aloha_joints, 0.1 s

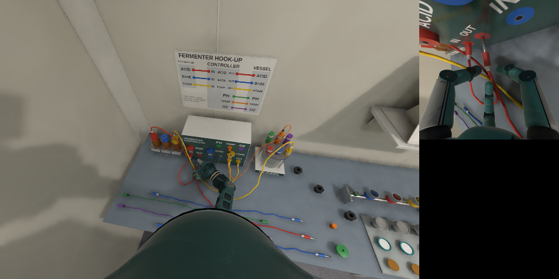R joints 16 10 53 108 -60 65, 544 65 48, 54 55 -64, -55 -34 -76, 33, tips 0 -25 152, 21 12 152, -21 12 152. Torso joints 837. Base. Camera 105 -1 875, 61 -1 -79, -1 -100 0
[0.278, 0.177, 0.918, 1.878, -1.046, 1.128, 0.22, 0.000, -0.025, 0.152, 0.021, 0.012, 0.152, -0.021, 0.012, 0.152, 0.837, 0.000, 0.000, 0.000]

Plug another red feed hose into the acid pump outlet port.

[0.279, 0.177, 0.917, 1.878, -1.045, 1.128, 0.23, 0.000, -0.025, 0.153, 0.021, 0.013, 0.153, -0.021, 0.013, 0.152, 0.837, 0.000, 0.000, 0.000]
